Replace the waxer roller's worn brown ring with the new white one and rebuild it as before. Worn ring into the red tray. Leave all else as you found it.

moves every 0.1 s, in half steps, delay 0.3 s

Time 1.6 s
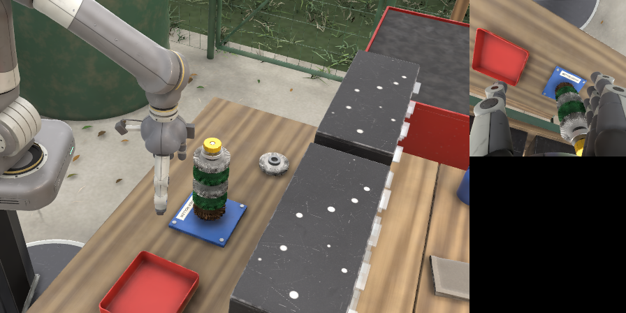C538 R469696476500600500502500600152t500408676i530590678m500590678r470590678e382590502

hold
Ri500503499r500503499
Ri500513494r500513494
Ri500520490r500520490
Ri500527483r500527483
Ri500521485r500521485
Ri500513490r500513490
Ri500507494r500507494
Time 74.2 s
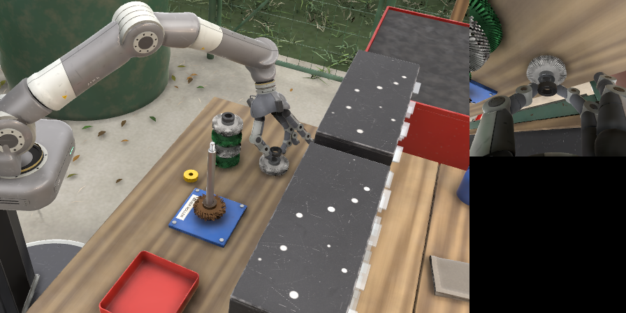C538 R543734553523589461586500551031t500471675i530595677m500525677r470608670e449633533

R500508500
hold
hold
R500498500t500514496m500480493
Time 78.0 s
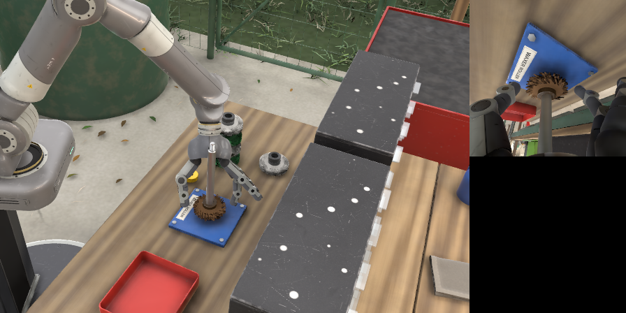C538 R496735498505589455599500510107t500434676i530624657m500564678r470624657e425604510

hold
Rt500504500m500496500
Rt500505500m500495500
Rm500495500
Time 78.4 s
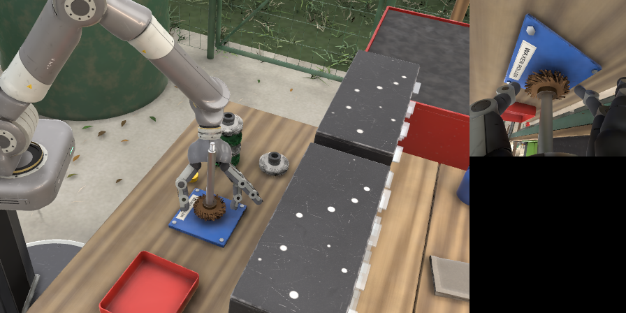C538 R496736497505589455599500511107t500434676i530624657m500564678r470624657e425604509

Rm500495500
Rt500502500m500495500
Rt500502500m500495500
Rt500503500m500495500
Rt500504500m500495500
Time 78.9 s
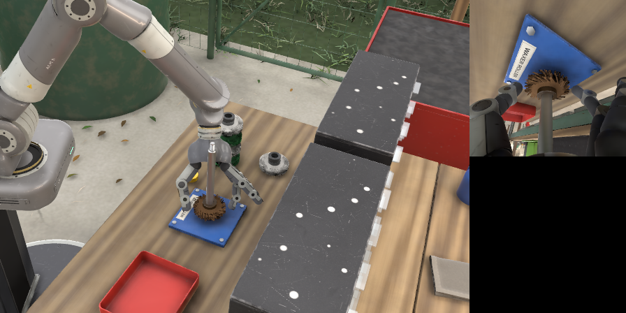C538 R496736497505589455599500511096t500438676i530624657m500558678r470624657e425604509

Rt500504500m500495500
Rm500499500
Rt500504500i500499501m500492500r500499501
Rt500515499i500494505m500475496r500494505
Rt500525497i500493506m500460491r500493506
Rt500528496i500492506m500458489r500492506
R500496500t500531496i500492506m500456489r500492506
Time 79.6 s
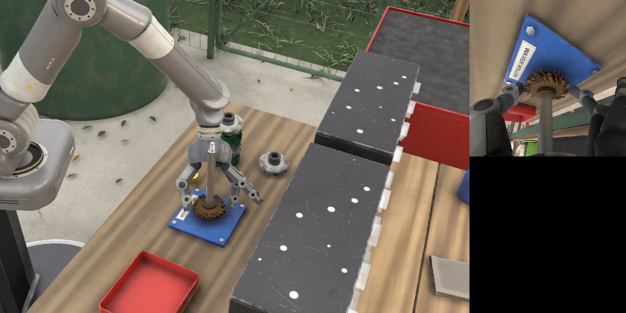C538 R496736497505589455599500511086t500442676i530624658m500551678r470624658e425604509

R500482500i500492506r500492506
R500462500i500492505r500492505
R500444500i500492505r500492505
R500432500i500492505r500492505
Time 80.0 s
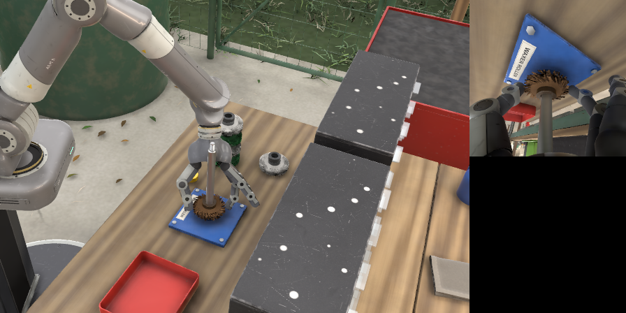C538 R496735497505589455599500511083t500444676i530614665m500550678r470614666e425604509

R500428500i500492505r500492505
R500426500i500492504r500492504
R500426500
R500428500i500496502
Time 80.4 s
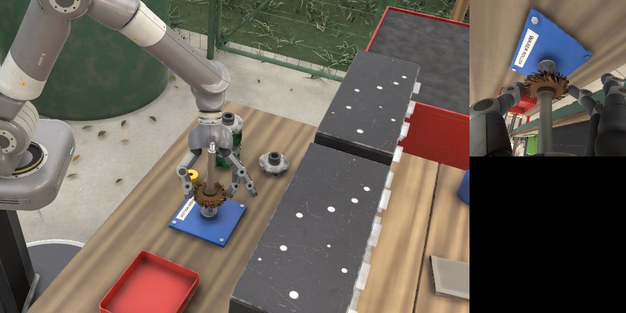C538 R496722497505589455599499511083t500444676i530604672m500550678r470604672e418600509

R500428500i500496502m500455488r500497501
R500428500
R500428500
R500426500
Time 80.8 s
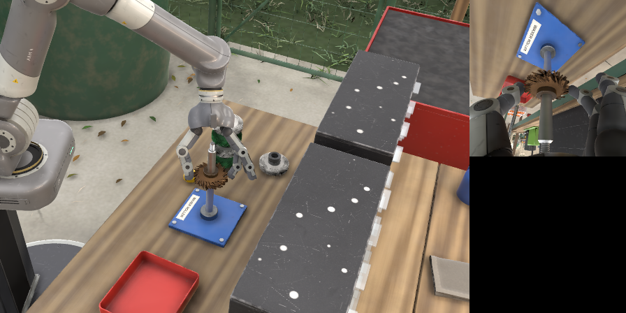C538 R496706497505589455599499511083t500444676i530597675m500550678r470597675e409596508

R500426500
R500426500
R498430498
R497434490500504500500
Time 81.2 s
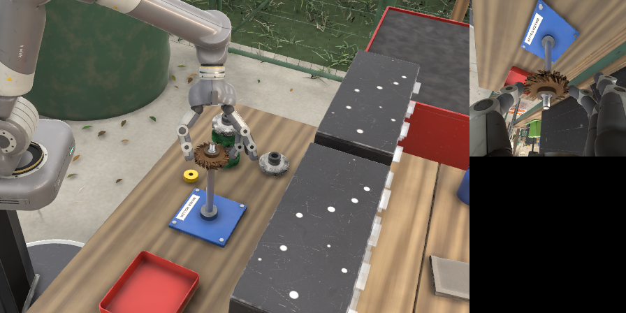C538 R496690497505589455599499511083t500444676i530594677m500550678r470595676e402594508

R489446473504508499500
R482464454506512497500
R471486431507518495500
R465506416511522493500
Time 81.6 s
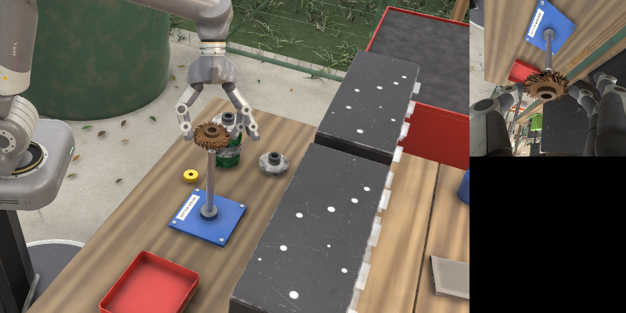C538 R495675495505589456600499509083t500443676i530594677m500550678r470595676e398592508

R462532410513526490500
R461554412513528490500
R463572416511528489500
R465580418511528489500
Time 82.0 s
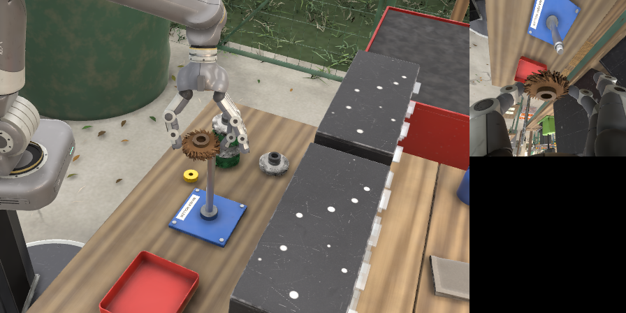C538 R489673480503592462600494494083t500443676i530594677m500550678r470595676e390591505

R464584420510526487500
R464584422510526487500
R464582422508526485500
R466582422508526485500
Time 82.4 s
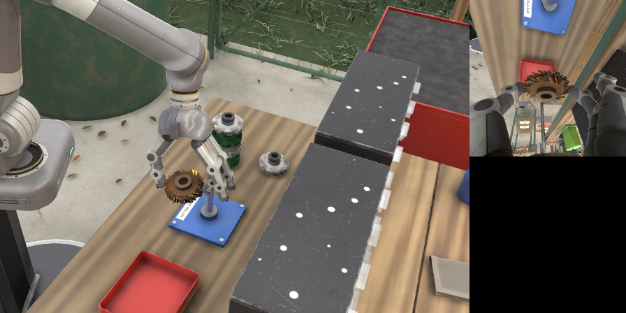C538 R481690461503595469595488472083t500443676i530594677m500549678r470595676e387590502

R464582422508524485500
R464578426506524485500
R470568435504520487500
R475556449503516490500
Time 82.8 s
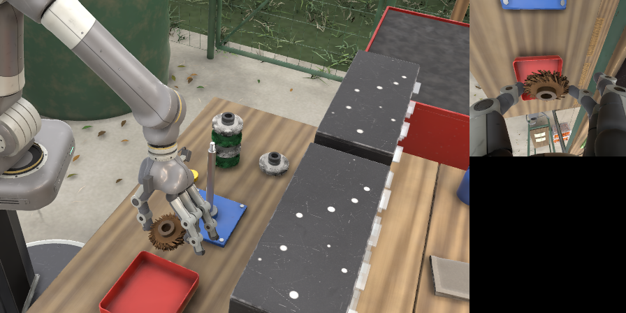C538 R473709444508597475586481453083t500443676i530594677m500549678r470595676e390591499

R483538464501512492500
R489522479499506494500
R495508491500502498500
hold
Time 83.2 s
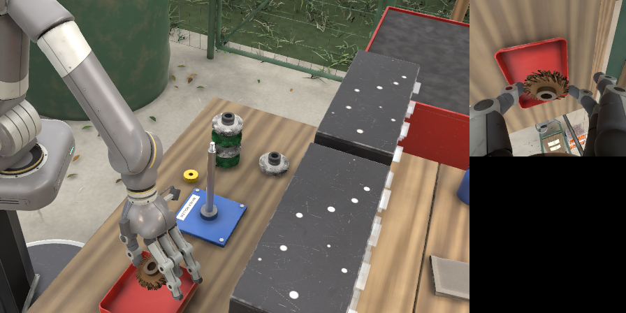C538 R467723431513597477576476440083t500443676i530594677m500549678r470595676e396593493

hold
hold
R502514498
R503528496
R504534498
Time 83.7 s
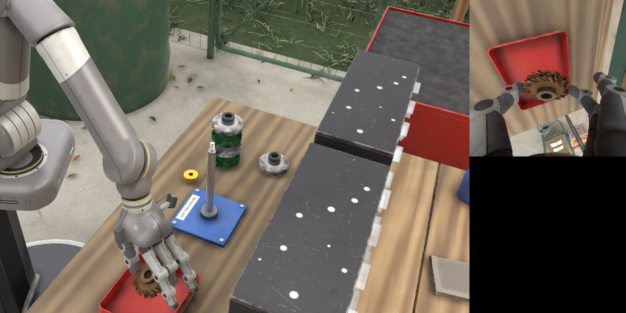C538 R466725429514596477575474439083t500443676i530594677m500549678r470595676e398593491

R500534500
R498534500
R500534498
R500528500
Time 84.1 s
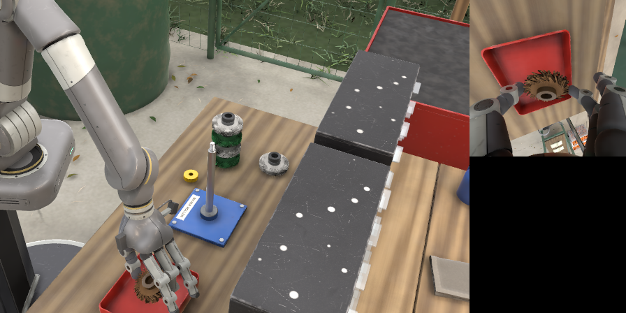C538 R466730428514596477575475439083t500443676i530594677m500549678r470595676e401595489

R500522500
hold
R500502500
R500500500500500498500
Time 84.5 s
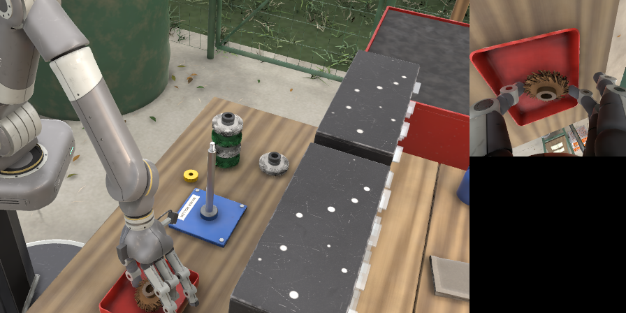C538 R466737428514596477575475439083t500443676i530594677m500549678r470595676e406597487

hold
hold
R500498500t500523497m500466493
Rt500508500m500488499
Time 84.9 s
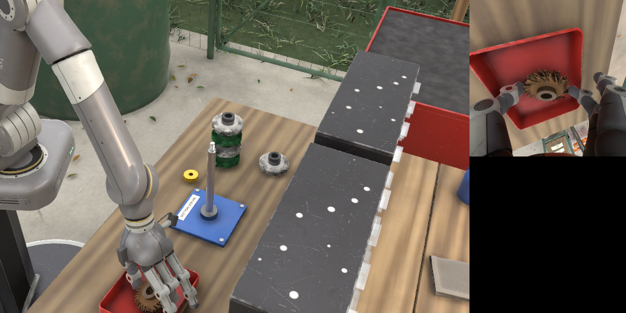C538 R466738428514596477575474439083t500444676i530594677m500550678r470595676e407597486

Rt500499500m500501500
R500496500t500498500m500502500
R500482500t500497500m500502500
R500466502t500496501m500503500
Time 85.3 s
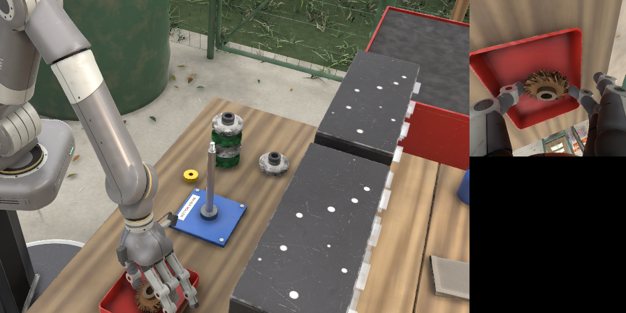C538 R466738428514596477575474439084t500443676i530594677m500550678r470595676e407597486

R503454508500498502500t500489500i500515492m500514500r500514493
R506448517500496502500i500517491m500512500r500520489
R513446537499490504500t500494499i500517490r500519488
R519444556499484506500t500499499i500515489m500502500r500515489
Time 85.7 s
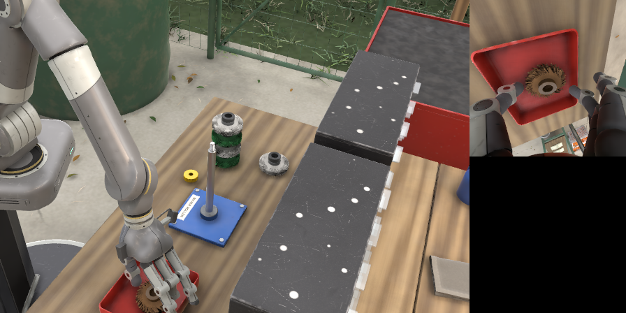C538 R466734428515596477575474439090t500440676i530594677m500553678r470595676e404596488

R530440577497480508500t500502500i500513490r500511492
R538440590497478508500i500510492r500507494
R543442597495476509500t500502500r500503497
R545446599495474511500r500503497
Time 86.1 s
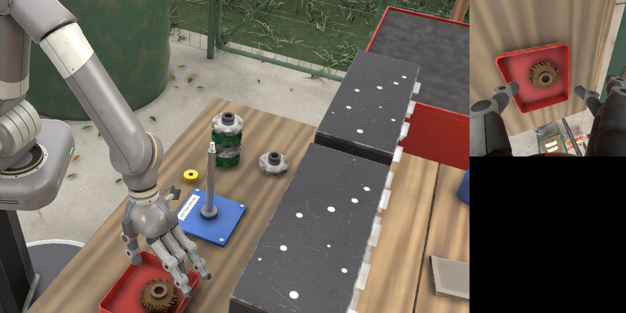C538 R469722436514596477580475445110t500431676i530615665m500565678r470617663e396592494

R547452601495472511500r500503497
R551456600495472509500
R553462602495472509500r500503497
R555468602493472509500r500503497
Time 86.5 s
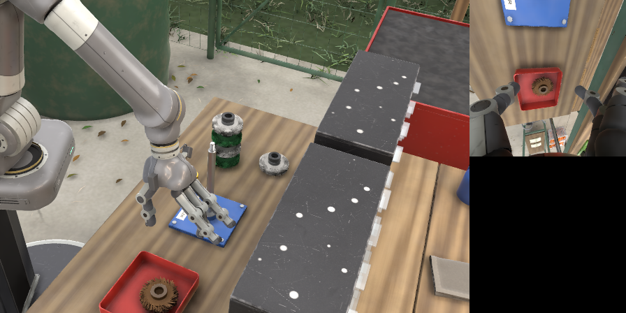C538 R478709457512596476590479461108t500433676i530625657m500565678r470621661e390591500

R559474601493472507500
R562478603493472507500r500503497
R563484601493472507500r500503497
R565492601491472507500r500506494
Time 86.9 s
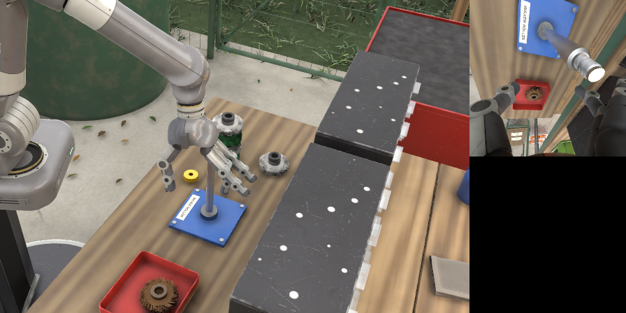C538 R489701479511596473597484482108t500433676i530625657m500565678r470619662e393591504

R567498600491472505500
R569502600492470503500
R569508596492472503500e568534526
R570512594490472503500e572540529
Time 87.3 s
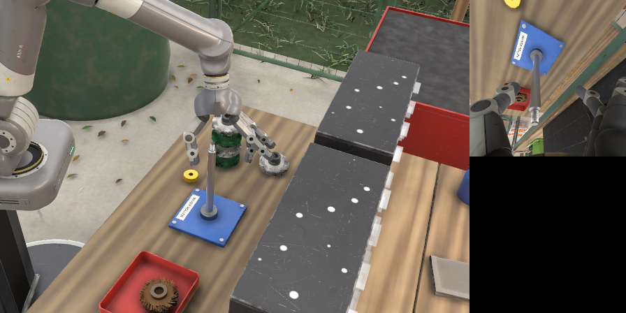C538 R503697502511595470599490504108t500433676i530625657m500565678r470618663e405594508

R574518593490472501500
R574522593490472501500
R574526591492472501500
R571530586492474499500
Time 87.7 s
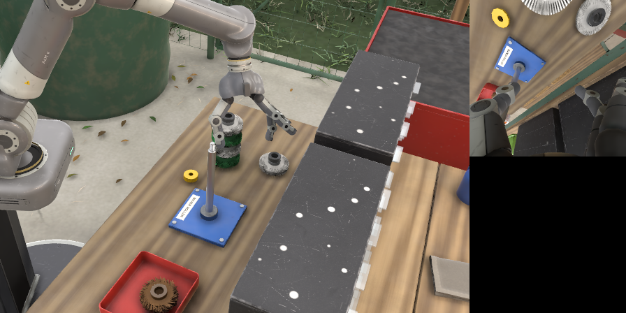C538 R519698523515593466596495526108t500433676i530625657m500565678r470619662e421602514

R562536573492478499500
R550542558494482499500
R533558538496486499500
R519574520
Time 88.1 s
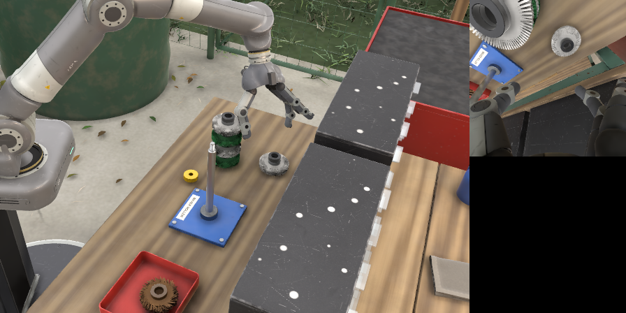C538 R535704543520591463589499546108t500433676i530625657m500565678r470619662e436615525

R509580507500496498500
R504574499
R500554498502500498500
R498532498
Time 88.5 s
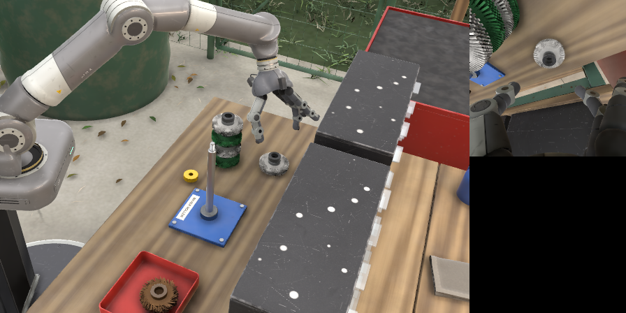C538 R543717553524589461584501554108t500433676i530625657m500565678r470619662e444626533

R498514498
R500504500
hold
hold
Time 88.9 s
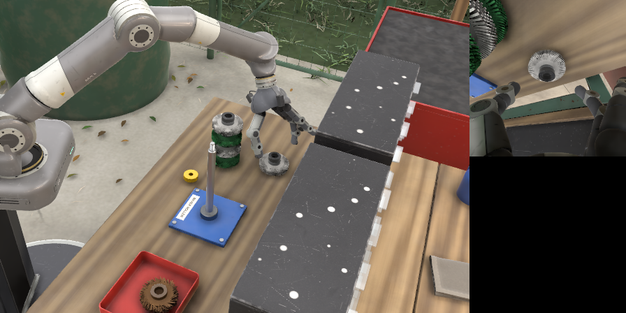C538 R543729553524589462584500554108t500433676i530625657m500565678r470619662e447630534

R500516500
R500534500500502500500
R500550500500504500500
R500550502500504500500
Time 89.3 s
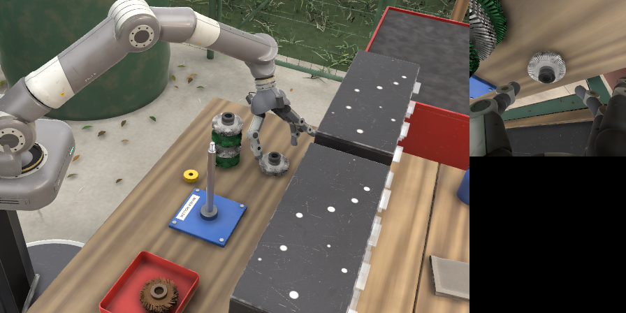C538 R543730553525589462584500555108t500433676i530625657m500565678r470619662e447630534

R498542502
R498530500500502500500
R500514500
hold
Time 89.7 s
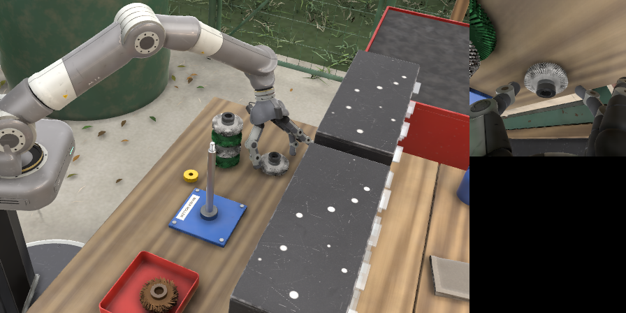C538 R543740553523589461585500552108t500433676i530625657m500565678r470619662e450635535

hold
hold
Rt500505500m500495500
hold
Rm500495500
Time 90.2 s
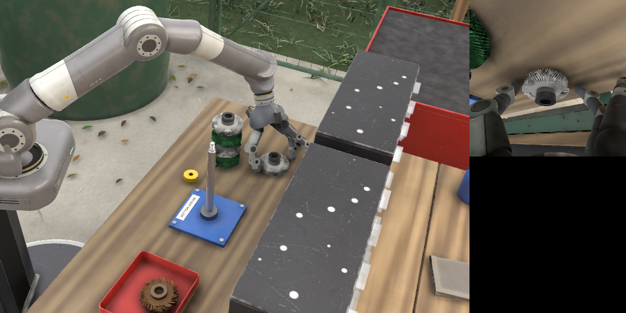C538 R543743553523589461586500552108t500433676i530625657m500565678r470619662e451637536

Rm500495500
Rt500502500m500495500
Rt500502500m500495500
Rt500503500m500495500
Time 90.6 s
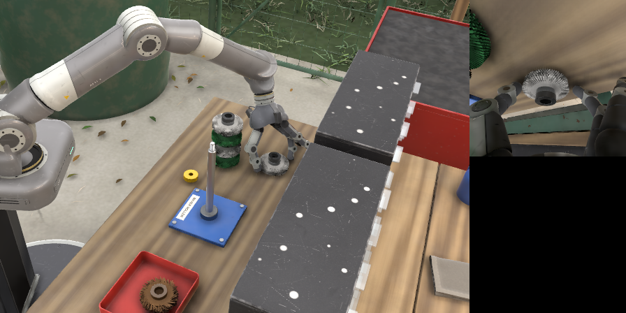C538 R543743553523589461586500552099t500438676i530625657m500560678r470619662e451637536

Rt500504500m500495500
Rt500504500m500495500
Rt500504500m500495500
Rt500499500m500499500
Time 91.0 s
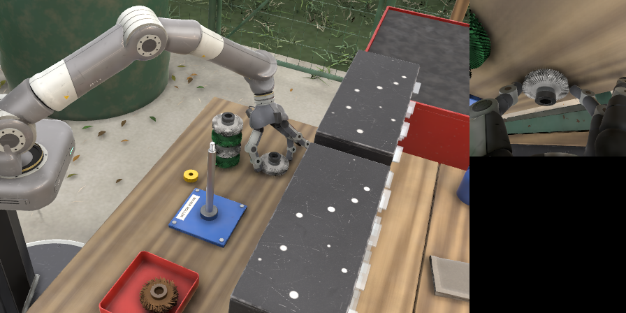C538 R543743553523589461586500552091t500439676i530625657m500554678r470619662e451637536

Rt500509500i500498501m500485499r500504496
Rt500520498i500495504m500469494r500501499
Rt500530496i500493506m500457489r500497503
R500490500i500492506m500459489r500495504
R500474500t500531495i500492506m500456488r500494504
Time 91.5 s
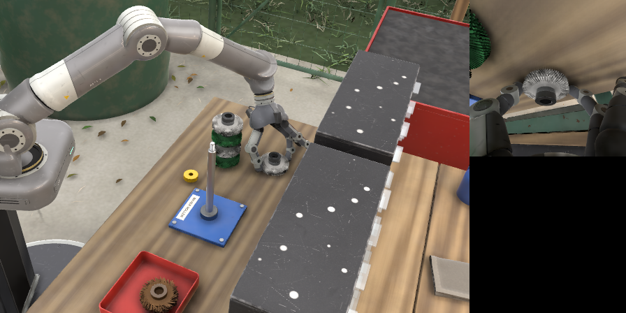C538 R543743553523589461586500552084t500442676i530623659m500549678r470618663e451637536

R498456496i500492506r500494504
R493446493500502500500t500531496i500492505r500495503
R486434484500506500500i500492505r500494504e481464480
R478422473500508500500i500492505r500493504
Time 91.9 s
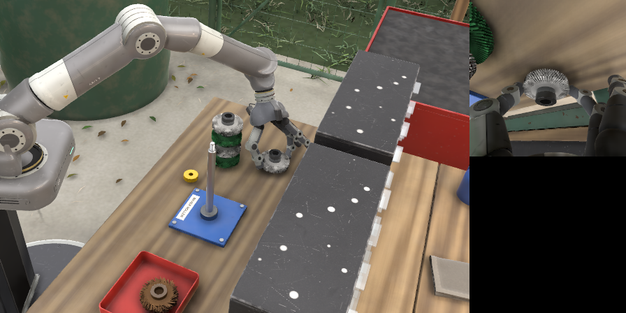C538 R543739553523589461586500552082t500443676i530613666m500548678r470611668e450636536

R471408463500510500500i500492505
R464398458500514500500
R462394454500516500500r500496502
R462394452498514502500
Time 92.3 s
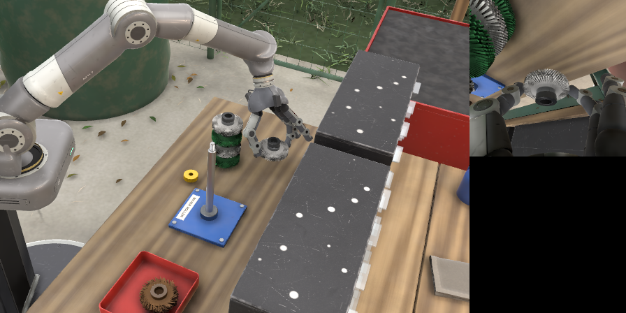C538 R540724549522589460588500548081t500444676i530604672m500549678r470604672e445627532

R459396451498514502500
R457400449500516502500r500497501
R452406440500516502500
R445416430498516502500
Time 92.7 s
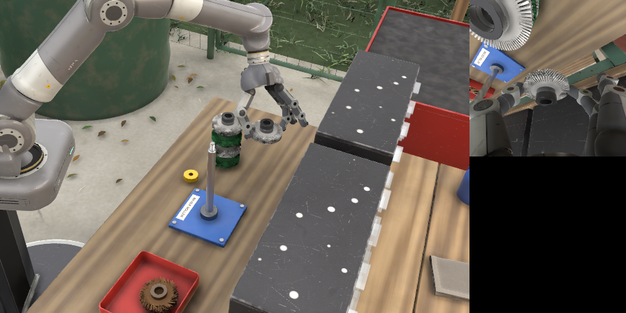C538 R531701539518589458592499539081t500444676i530599675m500549678r470600674e434614526

R438430423498518502500r500497501
R431446416498518502500
R429464414498518502500
R429480414500516500500
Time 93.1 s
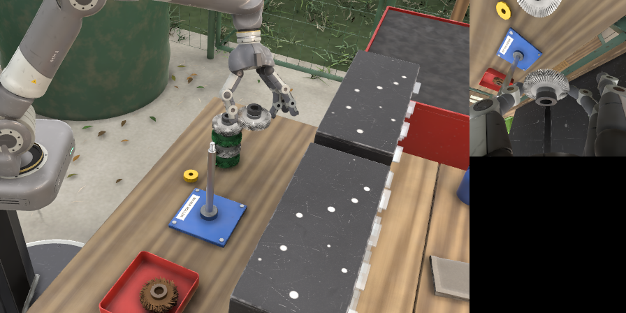C538 R520681525513589457596499528081t500444676i530599675m500549678r470597675e422604520

R436494422500514500500
R445504432498512502500
R459508451498510502500
R474508467
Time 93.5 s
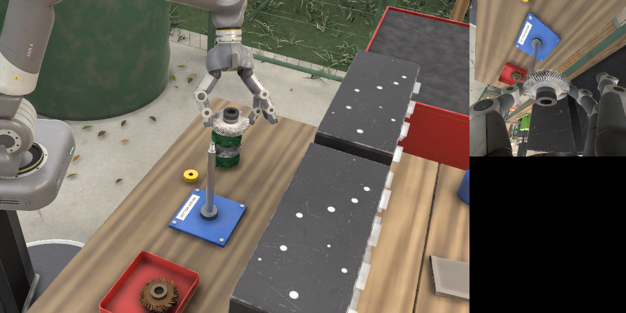C538 R504674507508589456599499516082t500443676i530599675m500548678r470595676e407595513

R484504482
R495502495500502502500
R500500500
hold
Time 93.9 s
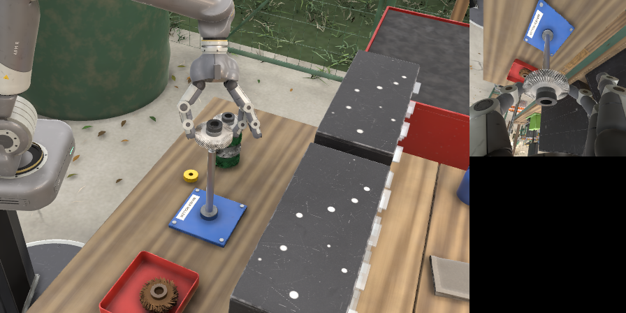C538 R496676497505589455599500511082t500443676i530599675m500548678r470595676e398593509

hold
R500512500
R500528502
R500540502
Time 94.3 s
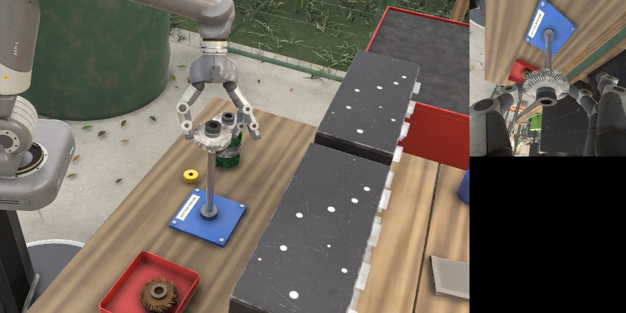C538 R496676497504589455599500510082t500443676i530599675m500548678r470595676e398593509

R500546500
R500548500
R500548500
R498550498
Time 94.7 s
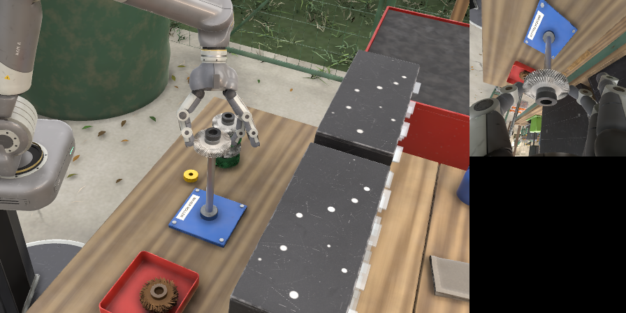C538 R496683497504589455599500510082t500443676i530599675m500548678r470595676e400593510

R498550498
R498556498
R500564498
R500572498
